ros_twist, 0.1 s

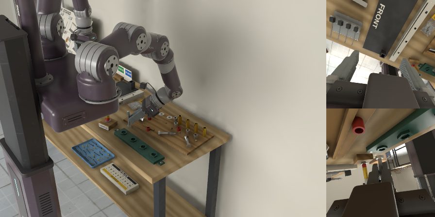R 324 59 827, -67 41 -61, -56 -82 7, 9. L 319 423 982, 0 0 -100, 34 -94 0, 94. Base. Camera -435 -1180 1749, 51 69 -52, 80 -60 0

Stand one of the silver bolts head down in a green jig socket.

right_twist: {linear: {x: -0.072, y: 0.013, z: -0.028}, angular: {x: 0.16, y: 0.00, z: 0.36}}
right_gripper: {position: 0.000}
left_twist: {linear: {x: 0.000, y: 0.000, z: 0.000}, angular: {x: 0.00, y: 0.00, z: 0.00}}
left_gripper: {position: 0.094}
cmd_vel: {linear: {x: 0.000, y: 0.000}, angular: {z: 0.00}}
